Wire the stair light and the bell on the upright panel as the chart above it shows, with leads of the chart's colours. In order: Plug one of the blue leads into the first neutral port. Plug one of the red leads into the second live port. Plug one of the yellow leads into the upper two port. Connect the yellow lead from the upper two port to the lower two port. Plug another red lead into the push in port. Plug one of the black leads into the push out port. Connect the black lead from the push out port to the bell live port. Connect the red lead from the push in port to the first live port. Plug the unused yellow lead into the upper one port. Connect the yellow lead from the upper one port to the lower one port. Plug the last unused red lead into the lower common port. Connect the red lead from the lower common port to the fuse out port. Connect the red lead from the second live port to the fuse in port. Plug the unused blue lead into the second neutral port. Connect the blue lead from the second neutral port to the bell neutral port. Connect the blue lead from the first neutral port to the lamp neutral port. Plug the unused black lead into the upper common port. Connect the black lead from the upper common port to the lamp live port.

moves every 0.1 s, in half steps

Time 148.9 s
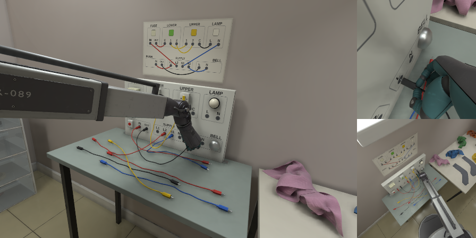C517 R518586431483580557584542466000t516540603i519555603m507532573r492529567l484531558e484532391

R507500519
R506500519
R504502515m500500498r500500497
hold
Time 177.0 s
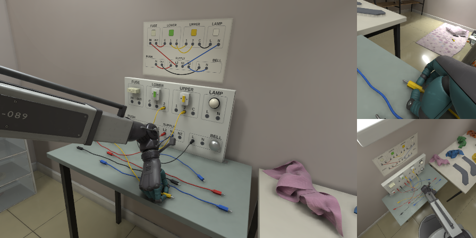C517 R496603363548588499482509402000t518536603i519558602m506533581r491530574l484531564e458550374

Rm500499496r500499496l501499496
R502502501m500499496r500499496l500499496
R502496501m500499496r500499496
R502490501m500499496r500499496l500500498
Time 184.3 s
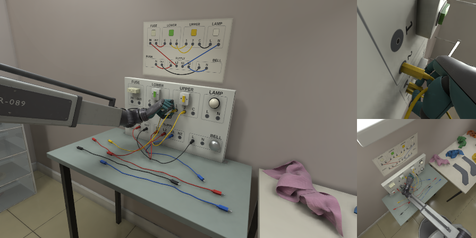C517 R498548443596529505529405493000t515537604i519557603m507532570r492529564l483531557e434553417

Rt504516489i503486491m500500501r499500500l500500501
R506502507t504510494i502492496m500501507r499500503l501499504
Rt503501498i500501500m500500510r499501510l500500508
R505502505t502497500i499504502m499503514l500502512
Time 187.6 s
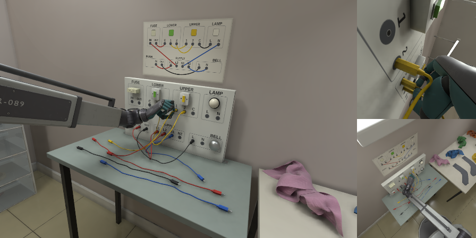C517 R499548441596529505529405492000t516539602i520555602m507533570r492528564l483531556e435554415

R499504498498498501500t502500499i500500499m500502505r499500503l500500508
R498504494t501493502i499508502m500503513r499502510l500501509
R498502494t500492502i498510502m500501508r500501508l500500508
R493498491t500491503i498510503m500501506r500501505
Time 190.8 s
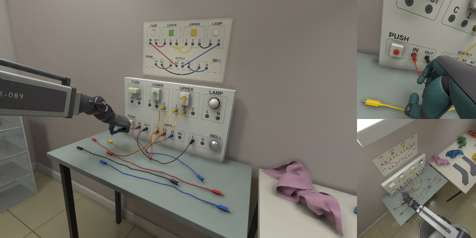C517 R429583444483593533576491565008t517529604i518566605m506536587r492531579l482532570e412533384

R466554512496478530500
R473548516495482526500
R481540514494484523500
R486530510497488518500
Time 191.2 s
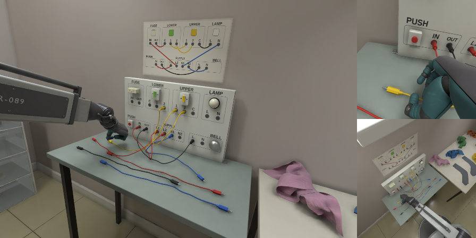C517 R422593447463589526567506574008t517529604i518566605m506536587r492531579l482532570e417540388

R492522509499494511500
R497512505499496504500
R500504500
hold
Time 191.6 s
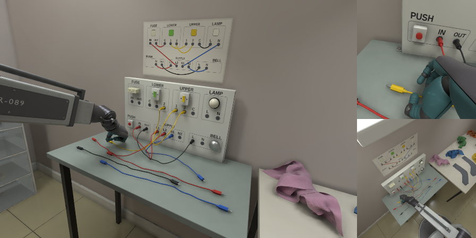C517 R421595448460588525564508576008t517529604i518566605m506536587r492531579l482532570e418543390

R502500499
hold
R495502505
R489504512500496500500
R482510518500492500500
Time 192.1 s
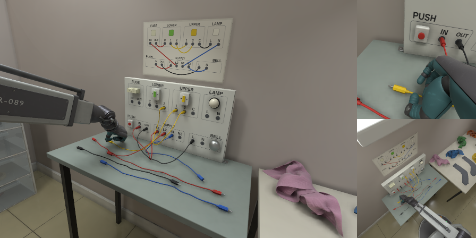C517 R419595449459588525564508577008t517529604i518566605m506536587r492531579l482532570e417543391

R479516521501492502500
R479520521501494502500
R484524515500496500500
R490522509
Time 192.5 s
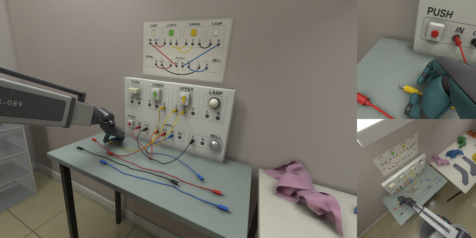C517 R415600454458588523560508580008t517529604i518566605m506536587r492531579l482532570e415547395

R495518505
R499516502
R502512499t500501500
R502512499t500504500i500497501
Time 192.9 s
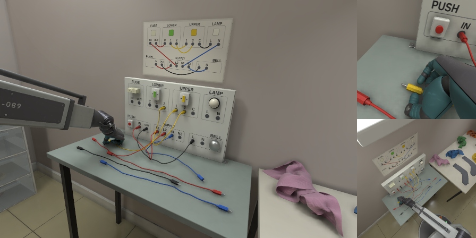C517 R414602454458588523560508580007t517529604i518565603m506536587r492531579l482532570e415549396

Rt500505500
R499510498i500498502
Rt500503500i500497502
Rt500503500
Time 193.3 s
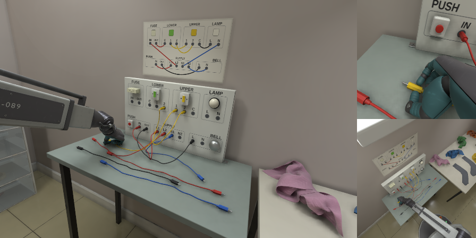C517 R414603454458588523560508580000t518533604i519560602m506536587r492531579l482532570e415550396

Ri500497501
Rt499501500i499500501r500500499
Rt499505498i500497499m500499497r500499497l501500498
Rt500508497i501494498m500498496r500499496l501499496
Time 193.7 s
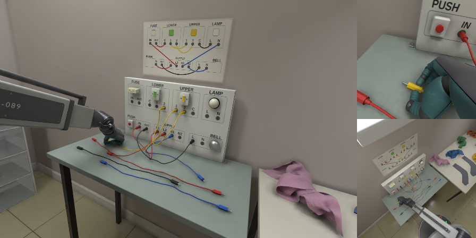C517 R414603454458588523560508580000t518534604i519558602m506536586r492531578l482532570e415550396

Rt500508496i501493497m500498496r500499496l502499496
Rm500498496r500499496l502499496
Rm500498496r500499496l502500496
Rt500507497m500499496r500499496l501499496
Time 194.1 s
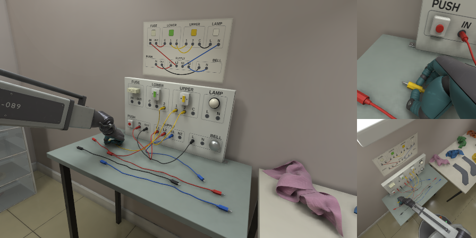C517 R414603454458588523560508580000t519536603i519558602m506534581r492530574l484531565e415550396

R500504500m500499496r500499496l501499496
R501498502m501499496r500499496l500499496
R502490501m500499496r500499496
R502484501m500499496r500499496l500500498
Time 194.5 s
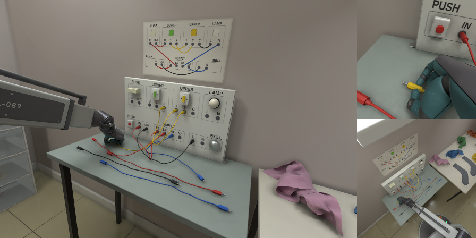C517 R414602455458588522560508580000t518536604i519558603m507532577r492529570l484530560e415549396

R504478499500504500500t500504498i501495498m500499496r500499496l500501498
R508474498500508500500t500502498i501496498m500500497r500500496
R514468498501514498500m500501498l500501500
R522464496503520497500m500501500r500501498l500500502
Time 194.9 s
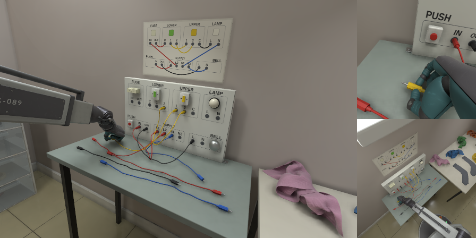C517 R415596454460588525565507576000t518536604i519559604m507532573r492528566l483531557e414544395

R531458493503528497500
R539452491503534497500
R545450491503536495500i501495497
R549450490503536495500t500503498i501494497m500500499r499500498l501500500
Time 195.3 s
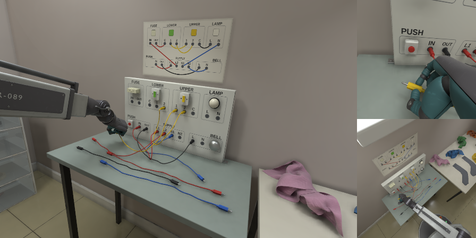C517 R423586453470588536581504559000t518536604i519559604m507533573r492529566l483531558e412536393

R553448489503538495500t500504497i501493496m500500498
R555450488503538495500t500505497i501492496r500500497l501500499
R555450490503538495500t500506496i501492495m500500498
R558450492503538495500i502491495
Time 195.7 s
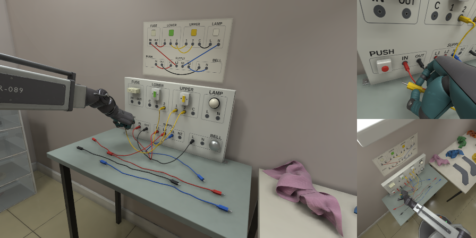C517 R435575451484588544594500534000t518536604i519558603m507533571r492529565l483531557e412528392

R558452492503538495500t501507496
R559454494503536495500
R559454494503538495500i501492495
R559456496503538495500
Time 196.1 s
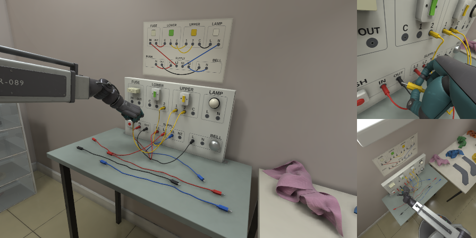C517 R448565449499587549600497507000t518536604i520558603m507533570r492529564l483531557e415521396

R558458498502538493500
R556460499502538493500
R552462502503536495500
R550466507503536495500
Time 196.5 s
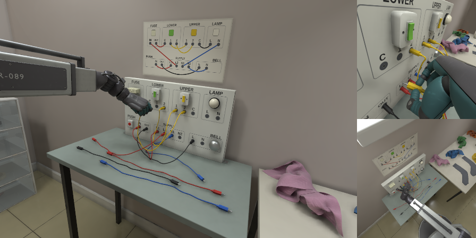C517 R460556449516586549598493479000t518536604i519558603m507533570r492529564l483531557e418515403

R542474509503532495500
R532482512503526497500
R524490512501520498500t500506497
R516494514499512498500t500503498i501495497
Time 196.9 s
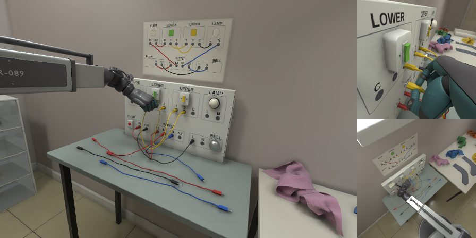C517 R467551451528584546591492460000t518536604i519558603m507533570r492529564l483531557e421513412

R510498512t500502499i501496498m500500501
R505500505500502500500m500500502r499501499l501500502
Rm500500503r499501500
Rl501500503
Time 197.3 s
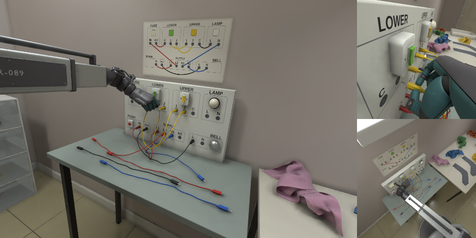C517 R469551453529584545590491458000t518536604i519559604m507533572r492529565l483531558e421513415

hold
R502500501500502500500
R505502505500504500500
R509502508
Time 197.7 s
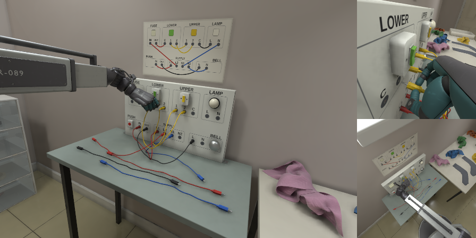C517 R469551453530584544589491456000t518536604i519559604m507533573r492530566l483531559e421513416

R507502509
R507500509
R506500507
R505500505
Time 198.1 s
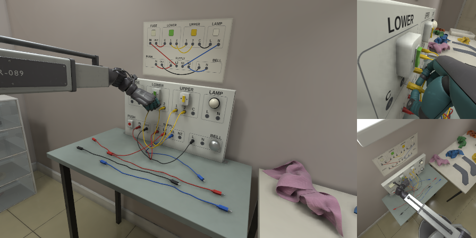C517 R470551455530584544589491456000t518536604i519559604m507533573r492530566l483531559e422513418

hold
hold
R502496501
R503492503t500505497i501493496m500500501r500500499
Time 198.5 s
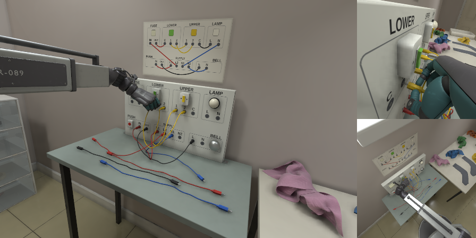C517 R470551455530584544589491456000t518536604i519559604m507533573r492530566l483531559e422513418

R504494507t501507496i502491495m500500499r500500498l501500501
R507498510m500500498l501500500
R507500509t502509495i502490494r500500497l500500499
Rt502511494i501489493m500500498
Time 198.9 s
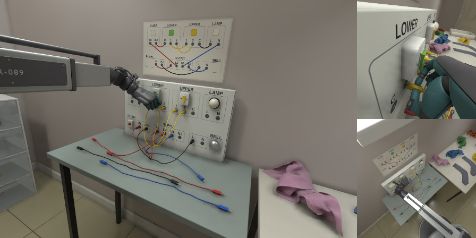C517 R471550457530584544589491456000t518536604i522557603m507533571r492529565l483530558e423512420

Rt502513493i501488492
R503500503t502514491i501487491
Rt502513492i503489493m500500499l501501500
Rt501508496i501493496l501500500
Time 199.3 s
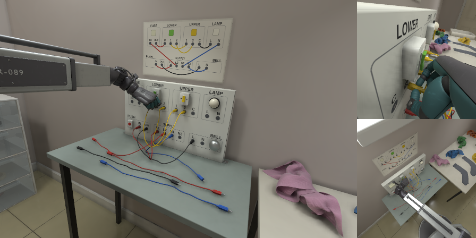C517 R471550457530584544589491456000t518536604i519557602m507533570r492529564l483531557e423512420

R505500503t500501500i500499500m500500501r500499500l500500501
Rt500499500i500501500m500500501r500500501l500499500
R504500501r500500501
R502502499t501498500r500501500
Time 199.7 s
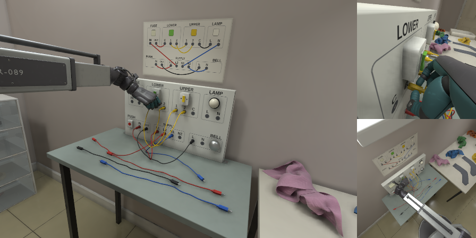C517 R471550457530584544589491456000t517535605i519559603m507533571r492529565l482530557e423512420

R500504494t501498500i500501500r500500499
R499504488t501497499
R497504482l500501500
R497504482t499504498i500499500m499504515r499502513l500502513
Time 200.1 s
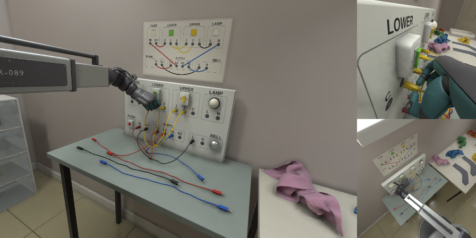C517 R470551454530584544589491456000t518532604i519560603m507533571r493529565l482530557e422513418

R498504486t500508498i501496499m499502512r499501510l500502511
R499504490t499501500i500500501m499504513r499502511l500502512
R501502496t500501501i500498501m500502506
Rt500499500i500499500
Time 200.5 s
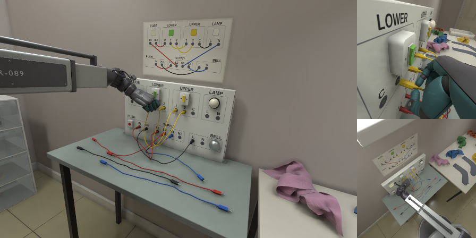C517 R469551453530584544589491456000t518536604i519558604m506536586r492531578l482532570e421513416

R502500501t501506497i501494497m500499498r500499498l501500499
Rt501511494i502489493m500498496r500499496l501499496
Rt501513493i502489493l502499496
R504500501t501513493i502489493m500498496r500499496l502499496
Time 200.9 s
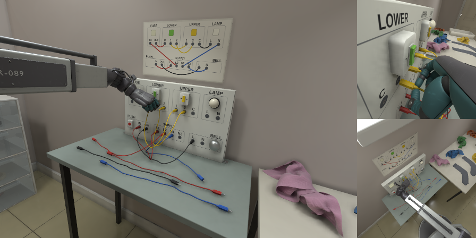C517 R469551453530584544589491456000t517538604i520555602m506534583r492530575l483531566e421513416

Rm500498496r500499496l502500496
R505500503t502513492m500499496r500499496l501499496
R504500505t502513491m501499496r500499496l501499496
R505500509m501499496r500499496l500499497
